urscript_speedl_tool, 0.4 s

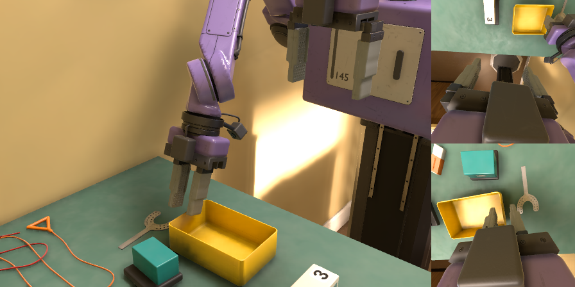R -52 398 634, -21 94 -27, -79 0 62, 30. L 150 170 580, 0 100 0, -66 0 75, 94. Camera 463, 0 41 91, 100 0 0

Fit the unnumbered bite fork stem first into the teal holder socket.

speedl(in_tool([-0.011, -0.002, 0.028, 0.00, 0.03, 0.00]), a=5) # right
rq_move(172) # right
speedl(in_tool([0.000, 0.000, 0.000, 0.00, 0.00, 0.00]), a=5) # left
rq_move(0) # left
